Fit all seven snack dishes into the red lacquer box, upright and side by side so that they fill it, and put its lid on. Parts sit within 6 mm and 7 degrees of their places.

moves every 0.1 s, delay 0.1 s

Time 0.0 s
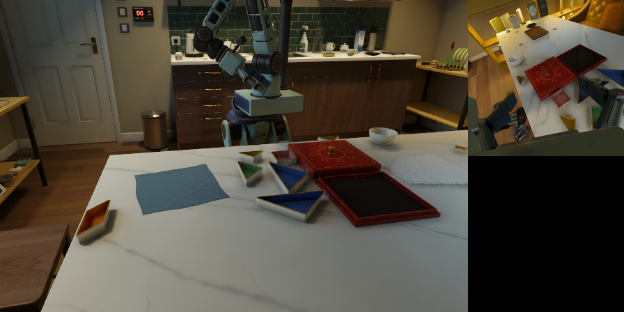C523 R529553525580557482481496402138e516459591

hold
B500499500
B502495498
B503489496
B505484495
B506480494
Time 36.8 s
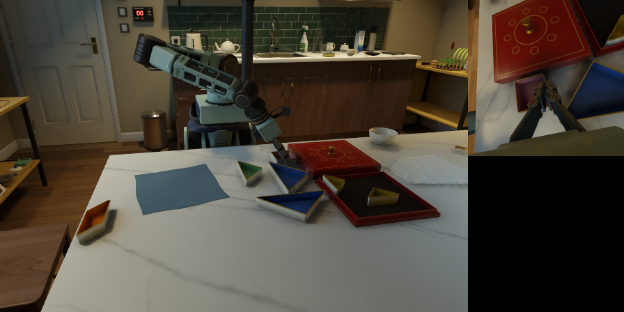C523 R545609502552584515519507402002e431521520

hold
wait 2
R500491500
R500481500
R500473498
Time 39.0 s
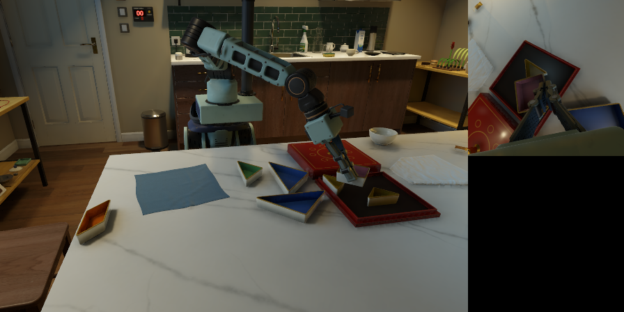C523 R578594439549584477447508415002e475511503

hold
hold
hold
R500502502
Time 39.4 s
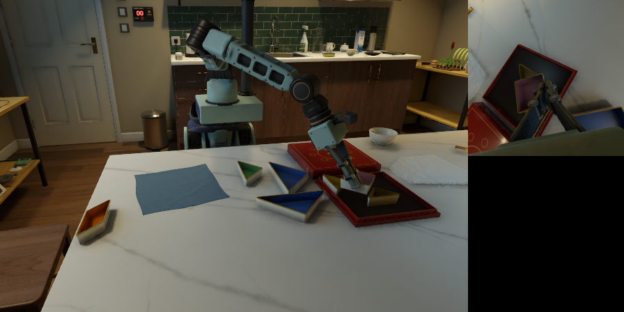C523 R579597437548584474444507418002e478511503

R500505504499501501500
R500508503
R500511502500500500500
R500512500
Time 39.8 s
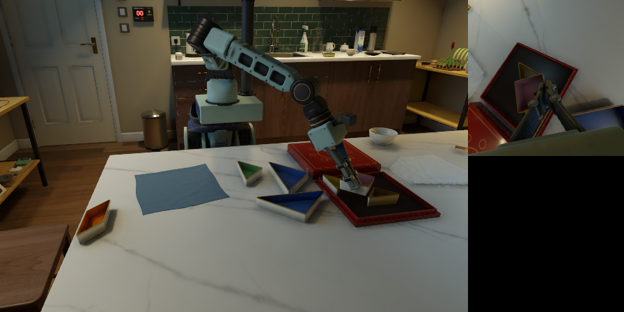C523 R579599438547584473443506418002e478510503

R500512500
R500512500
R500512500
R500508500
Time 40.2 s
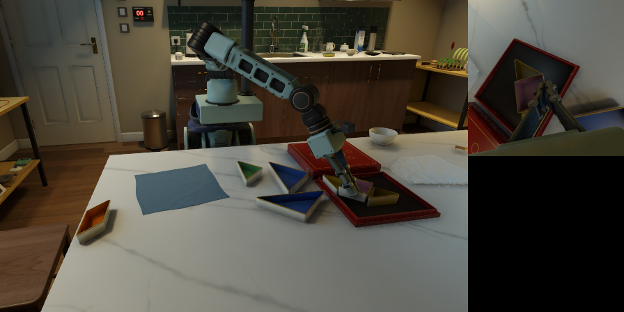C523 R579604438548584473443506418002e479513502

R500505500
hold
R500501500
hold
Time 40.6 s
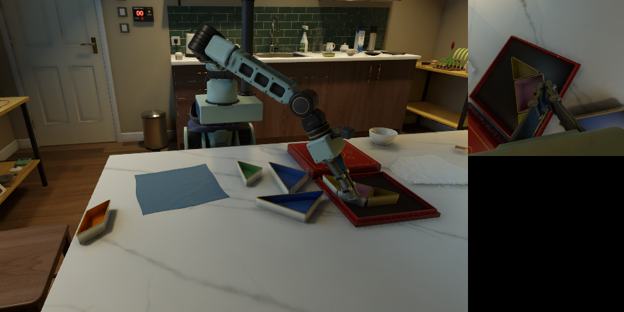C523 R579607437548584473443506418002e479514502

hold
R500500500500500500511
hold
hold
hold
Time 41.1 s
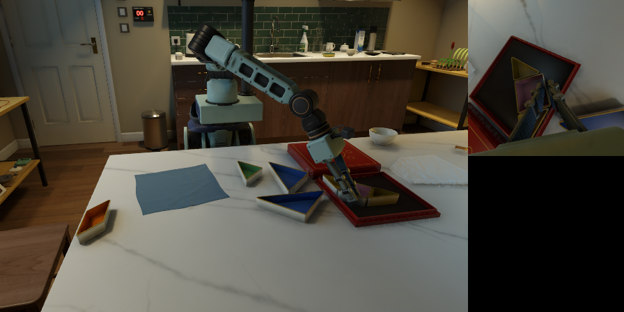C523 R579607437548584473443506418017e479514502

hold
hold
R496493503
R491485506500499500500
R487478508500495501500
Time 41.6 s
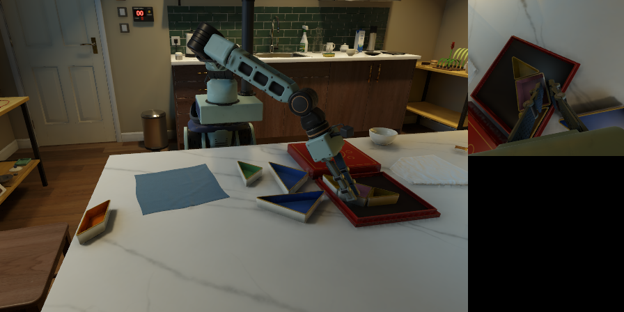C523 R578605438548584473443506418017e478514502

R485477510501489502500
R481480512502485503500
R478484514502482503500
R476489514502481503500
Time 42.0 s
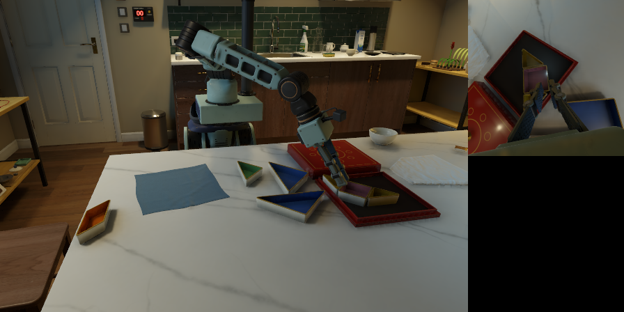C523 R571596443549586482457506410017e469512504

R474493515502480503500
R473498515501480503500
R473500515501481504500
R473501514501481504500
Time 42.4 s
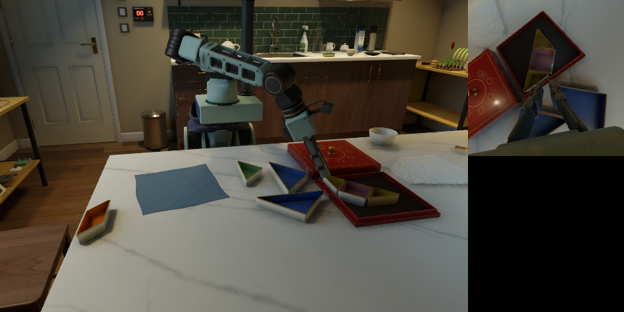C523 R559594450547588498485506401017e460517505

R473500515500480504500
R473501515500480504500
R472500515500481504500
R472501514500481504500
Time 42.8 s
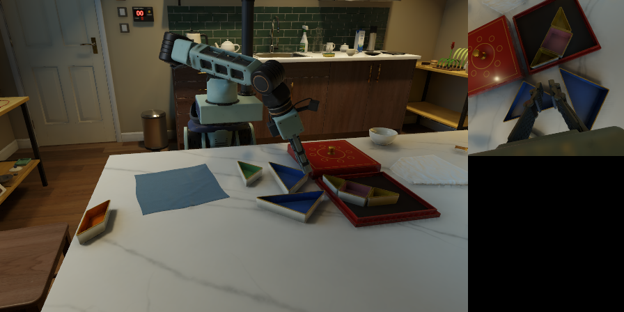C523 R548593456541591511514506401017e455519506

R472501515499481504500
R473500515499480504500
R473500514499481504500
R472501514499481504500
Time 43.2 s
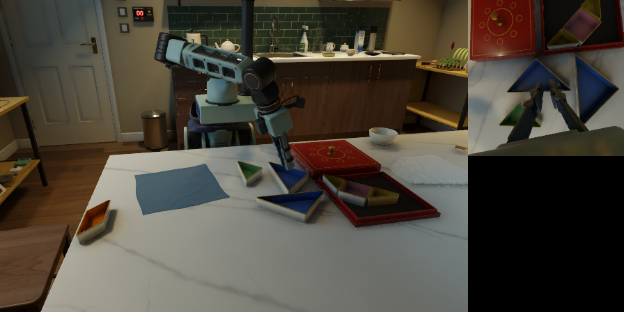C523 R536594463531593520541506409017e451519508

R473501514499481504500
R472501515498480504500
R473503515498481503500
R475505515498482503500
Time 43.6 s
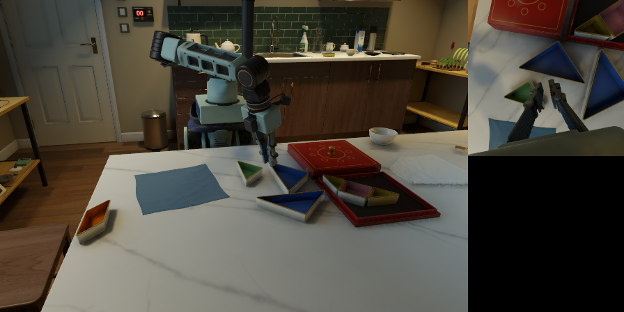C523 R524594469519595525565506424017e446518510

R477508514498482503500
R484510511498486502500
R492510507498490502500
R498506503
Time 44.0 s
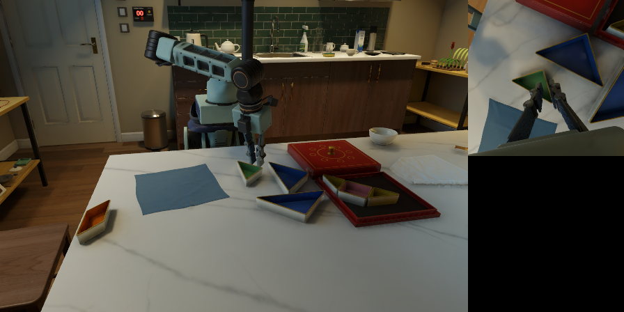C523 R515598475511596525580506441017e442518513

hold
R500500500501500500500
hold
R500501500500500500500
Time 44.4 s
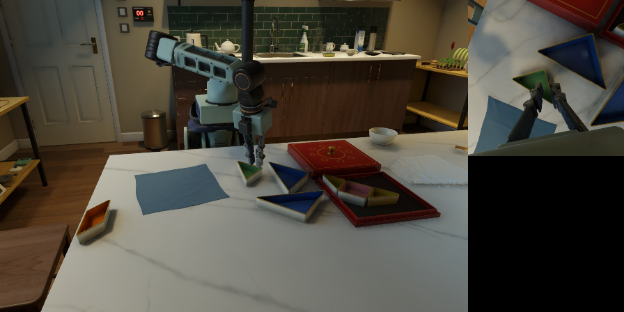C523 R515599475509596525582507443017e442518513

R500501500
R501507500
R503513500
R504517502
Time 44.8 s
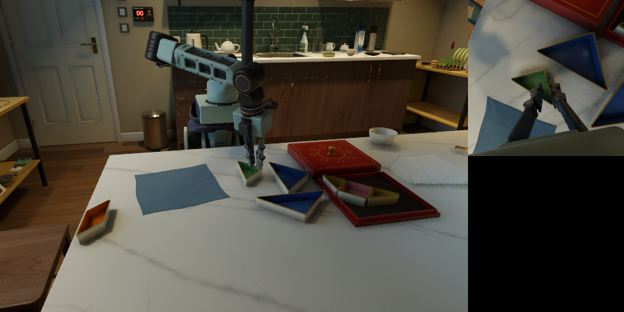C523 R515601475509596525582507443017e442519512

R503517503
R502514503
R501509502
R500504502
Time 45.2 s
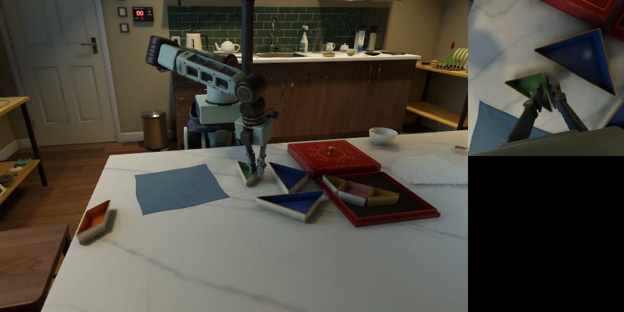C523 R517607476509596525582507443017e443522511

R500501501
hold
R500500500500499500483
hold
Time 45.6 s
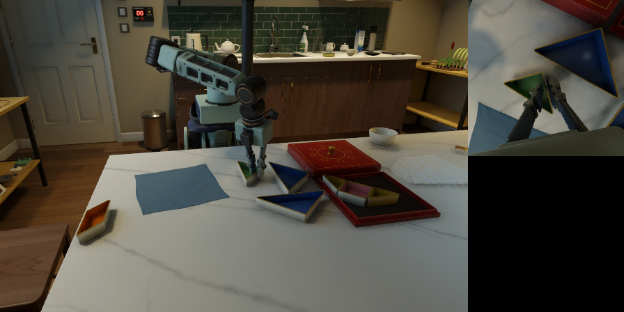C523 R517608476509596525582507443017e443522511

R500500500500500500500
hold
hold
hold
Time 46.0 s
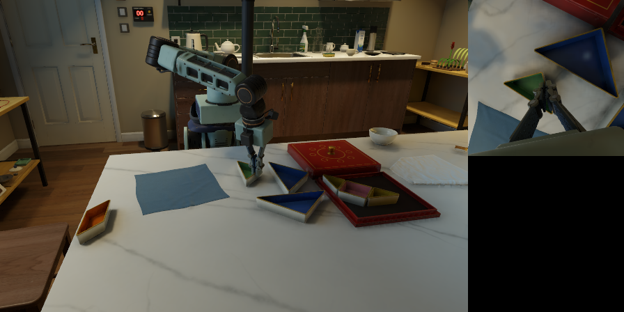C523 R517608476509596525582507444002e443522511

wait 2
R500490500
R500480499
R501473499500501500500
R503471497500502500500
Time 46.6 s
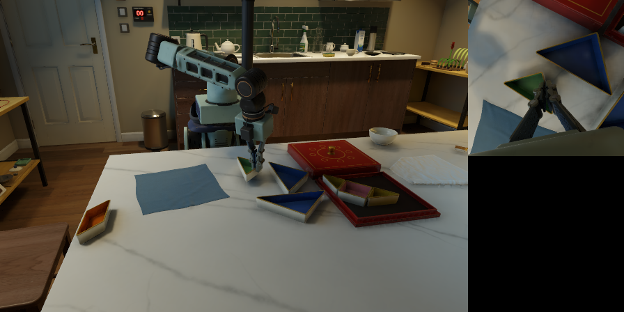C523 R517602476509596525582507444002e443520512

R506473495500508500500
R509481492501515500500
R513486489501519500500
R515491487500519500500e507497497
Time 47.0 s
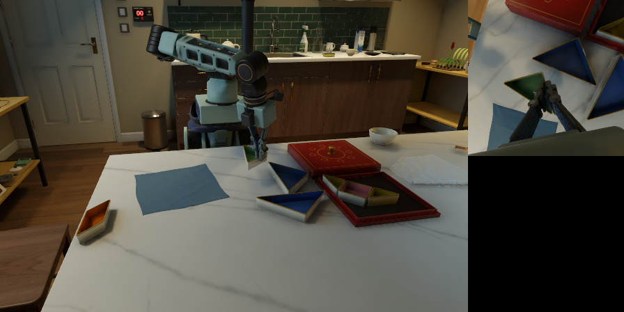C523 R520592474513596524573507431002e444514513

R517495486500519500500
R517498484500520500500
R518499484500520500500
R517499485500519500500
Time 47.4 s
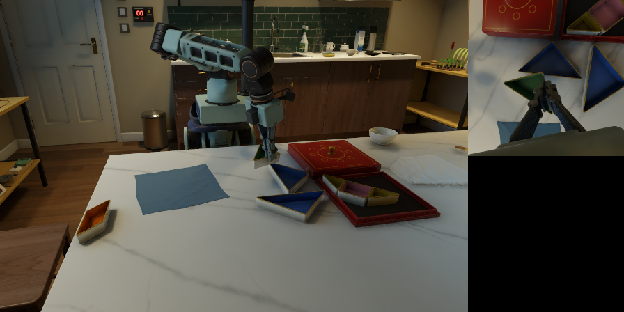C523 R527590467519596519550507413002e448513511

R517500485500519500500
R517500485499519500500
R517500485499519500500
R517500485500519500500
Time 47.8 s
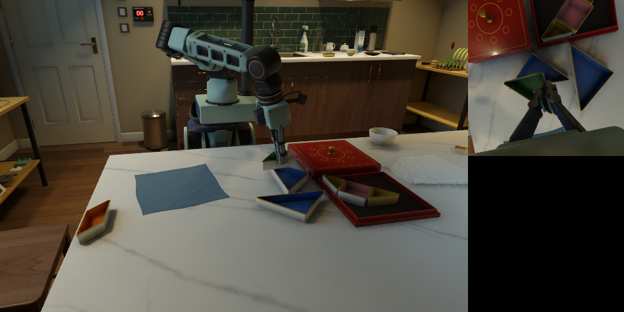C523 R534590461524596513523507403002e453512510

R517499485500519500500
R517499485500519500500
R517499485500519500500
R517500485500519500500
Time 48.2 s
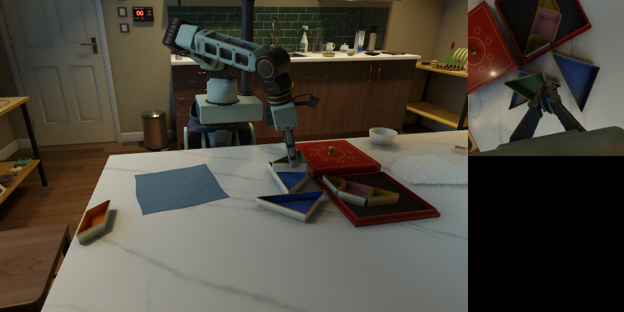C523 R542590454526596506494507400002e458510508

R517500485499519500500
R517500485499519500500
R517500485500519500500
R517500485500519500500
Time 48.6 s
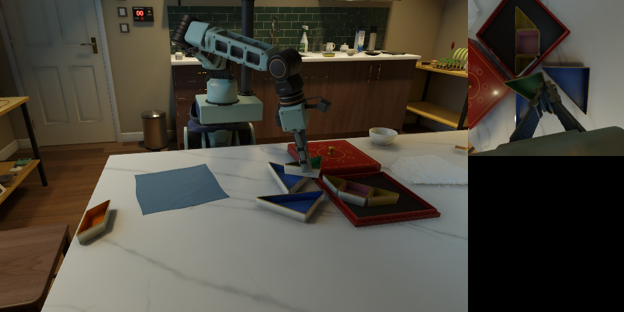C523 R549590447527596498466507406002e466508507

R518499484500519500500
R517499485500519500500
R517500485500519500500
R517500485499519500500
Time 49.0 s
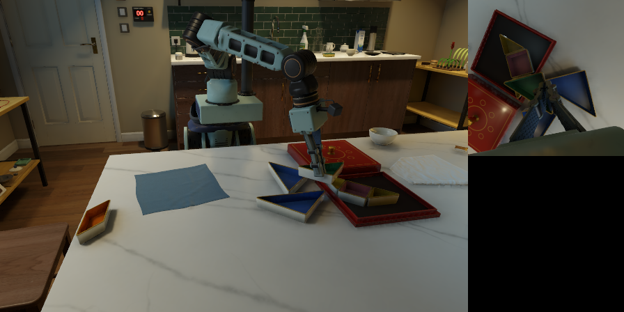C523 R557590440525596491440508420002e475507505

R516500485499519500500
R516500485499519500500
R517500485500519500500
R518501485500519500500
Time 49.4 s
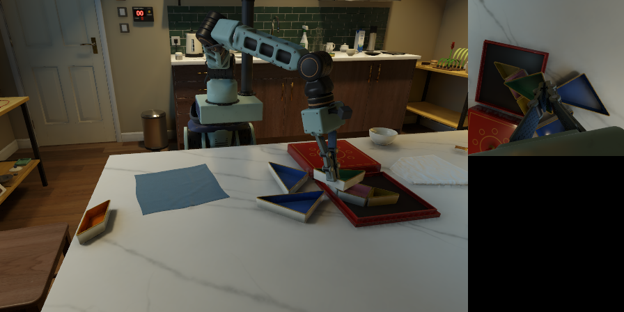C523 R564590434521596483420507440002e485506504

R517503485500519500500
R516504485499519500500
R515506487499518500500
R513508489499517500500
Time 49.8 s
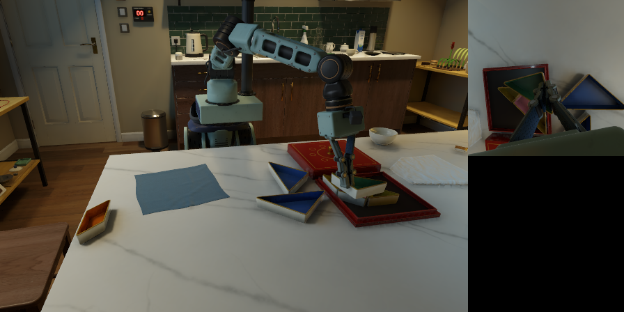C523 R571592427515596478407507465002e498510504

R509509492500513500500
R504508496500509500500
R501504499
hold
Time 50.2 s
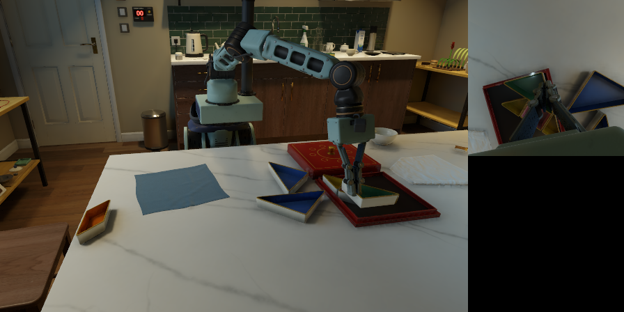C523 R574595424511596476402507482002e507514504

hold
hold
R500502502
R501504504
R501507503
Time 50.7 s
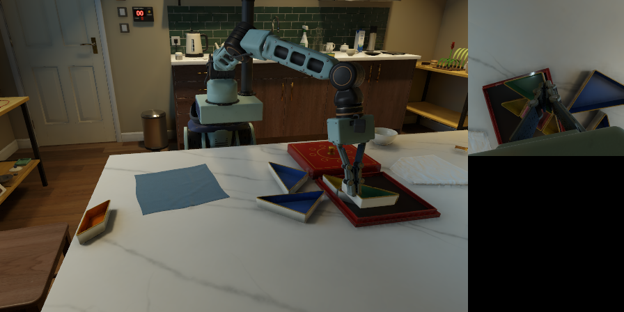C523 R574596425511596476402507482002e506514504

R500510501
R500513500
R500512500
R500511500
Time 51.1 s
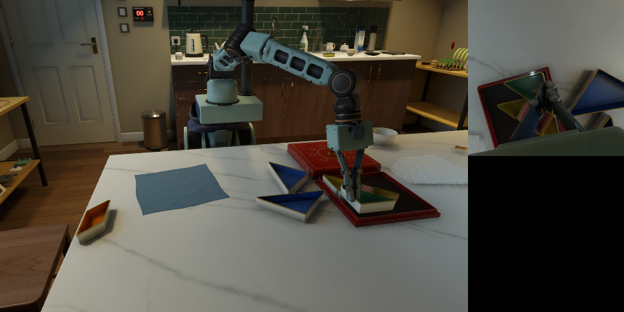C523 R574601425511596476402507482002e506515503

R500511500
R500509500
R500505500
R500502500499500500500
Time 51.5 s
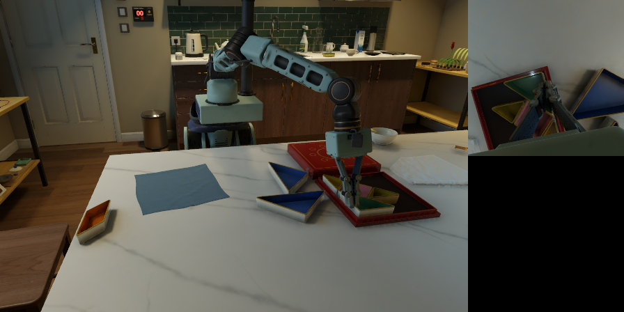C523 R575605425511596476402507482002e506517503

hold
hold
hold
hold
R500500500500500500511
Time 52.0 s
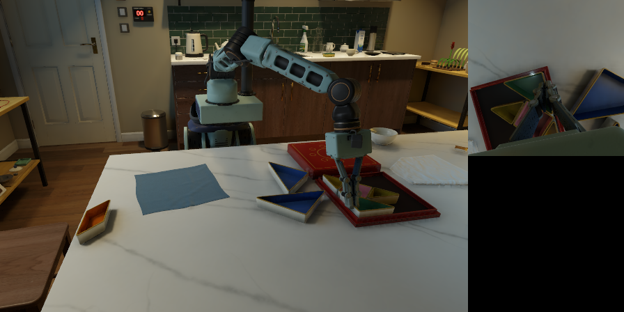C523 R575605425511596475402507482002e506517503

hold
hold
hold
hold
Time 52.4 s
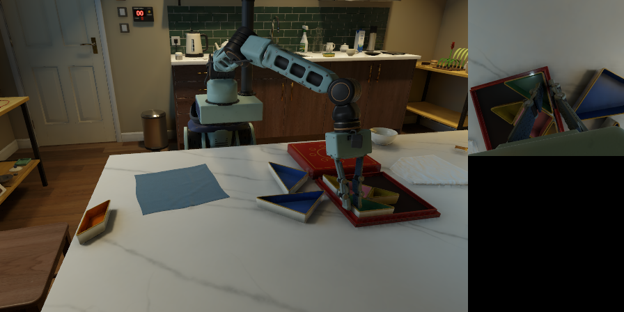C523 R575605425511596475402507482017e506517503

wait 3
R499491502
R498482506500499500500
R494474516498495500500
R488473526496490500500
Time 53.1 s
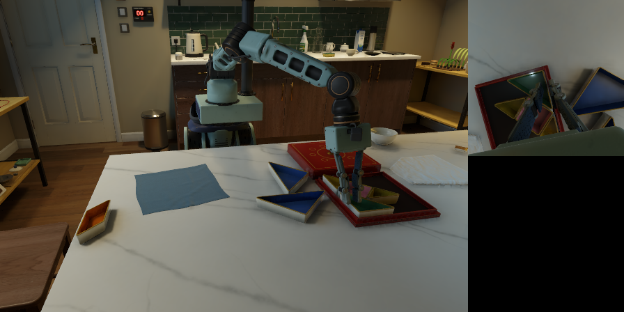C523 R574600427512596475402507481017e505514503

R479479537494486500500
R473490545494484501500
R471498548494483501500
R472500549494483500500e462465526
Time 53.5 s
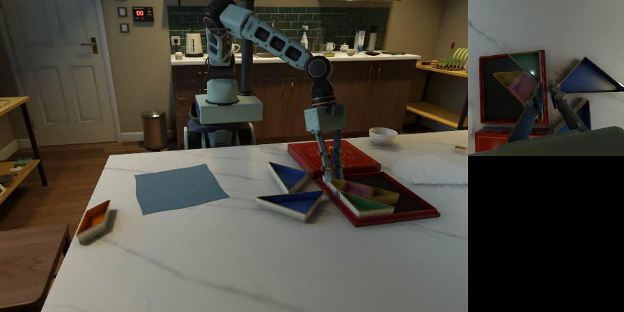C523 R565593444517593468408503460017e489495510

R471500549494483499500
R471500550494483499500
R471500549494483499500
R472500547494483498500
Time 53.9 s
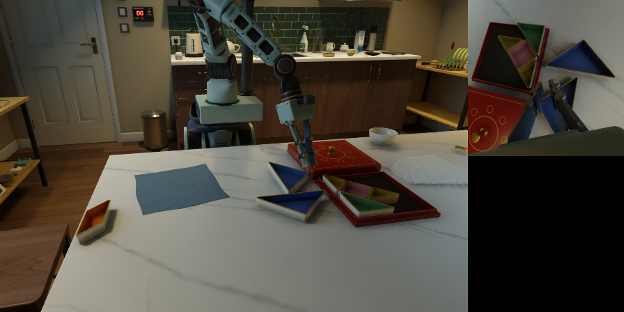C523 R552593465526589464421498438017e476479524

R475502542495485498500e490474535
R479504538496487498500e487485525
R483508534497488498500e468502509
R489513525497490498500
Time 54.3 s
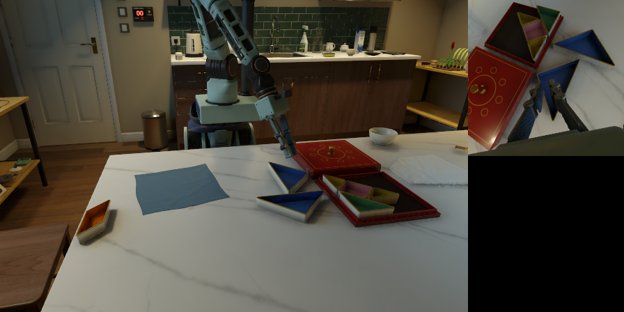C523 R542594483537585463437494423017e470467539

R496515515498492498500
R500509507
hold
hold
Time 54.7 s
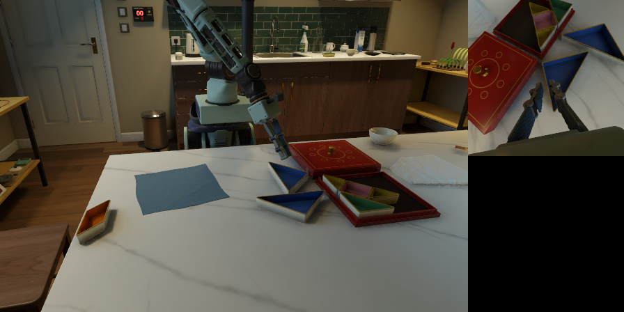C523 R540598489542584465444493418017e455476535

hold
hold
R505507496499500500500
R510515492
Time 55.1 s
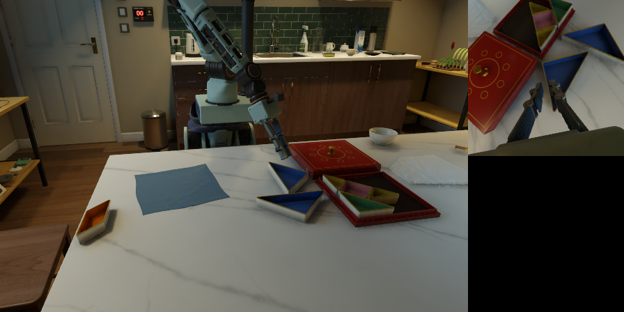C523 R540598489542584464444493418017e456475535

R512522489
R512522490
R509518493500500501500
R506511495
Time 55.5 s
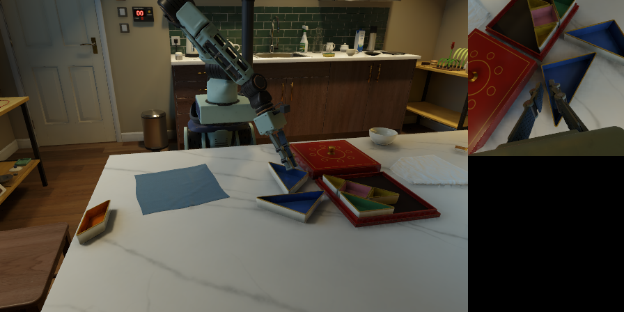C523 R545607485542583464444493418017e455487524

R502505498
hold
hold
R500500501500500500483
R500500500
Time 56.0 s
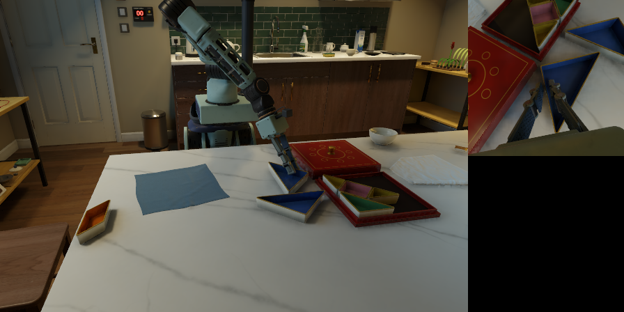C523 R546609484541584464444492418017e456490521

hold
hold
hold
hold
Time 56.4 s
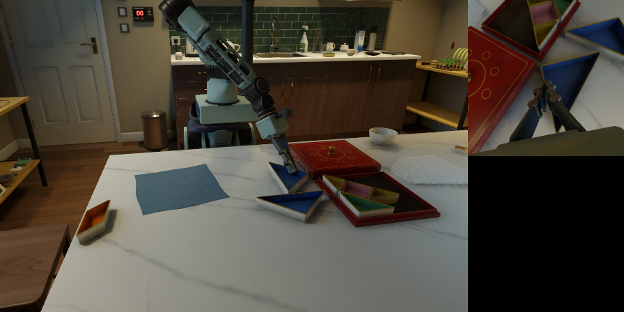C523 R546609484541584464444492418002e456490521

hold
hold
R500491500
R501481500
R502473500
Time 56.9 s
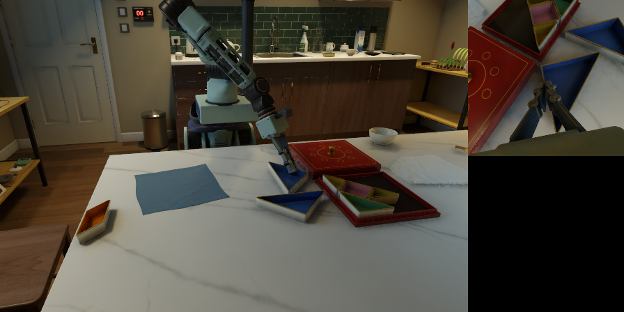C523 R546608484541584464444493418002e456488522

R504469498499501500500
R508473496499507500500
R514480494500514500500
R520487491500518500500
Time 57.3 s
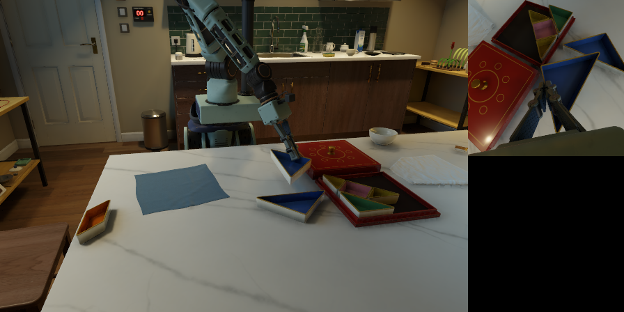C523 R548596483540584462440492420002e464475532

R523491490500518500500e522506486
R525496489500518500500e525510482
R525499490500518500500e530512482
R526500490499518500500
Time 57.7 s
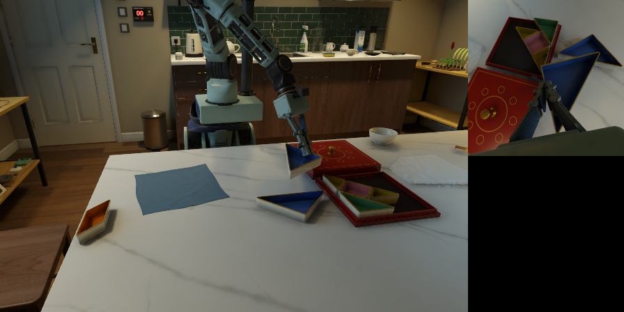C523 R558592479528584454421493439002e474476527

R525500490499518500500
R526500489500519500500
R526499489500519500500
R525499490499518500500
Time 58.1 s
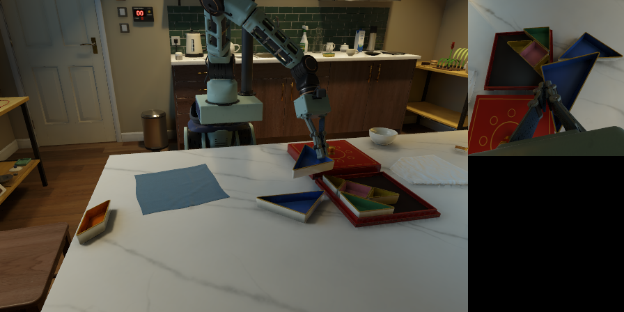C523 R569592474514584447407493464002e489482520

R525500490499518500500
R525500490499518500500
R525500490500518500500
R525499490500518500500
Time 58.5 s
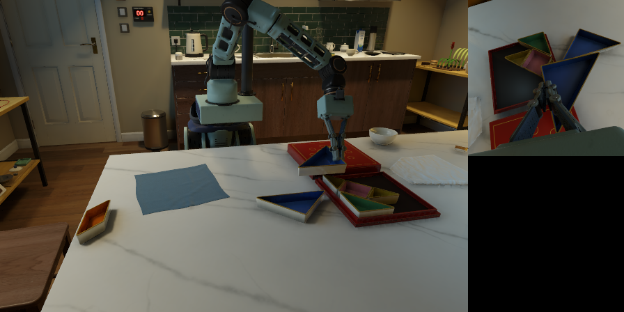C523 R580592469499584445401493491002e506489517

R525500490499517500500
R526500490499517500500
R526500490499518500500
R525501490499518500500
